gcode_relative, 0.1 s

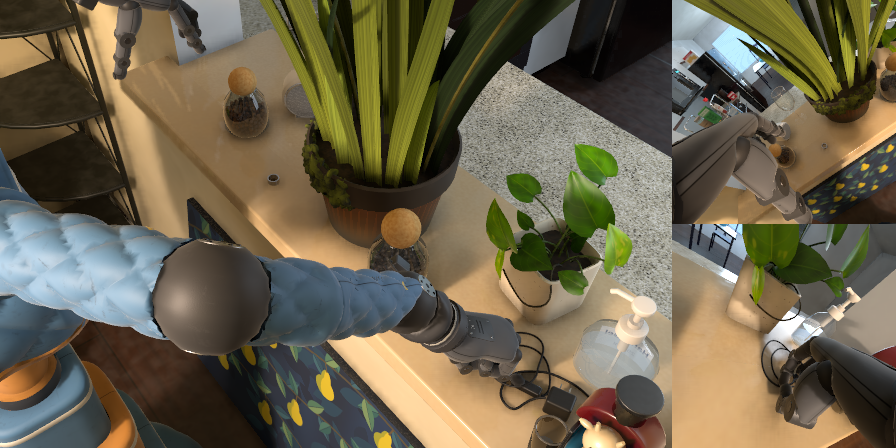R 507 -590 10, 8 -5 -100, 83 -55 10, 0, tips 17 40 107, 24 50 109, 6 45 63, -14 43 56. L 363 -48 285, 0 0 -100, -100 0 0, 96, tips 17 13 122, 29 -106 123, 6 -107 125, -18 -107 121. Camera 36 -866 833, 42 54 -73, 78 -62 0

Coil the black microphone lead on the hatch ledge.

T1 G91 G1 X-2.7 Y2.0 Z-0.8 A-3.0 B1.0 C2.4 S0.0
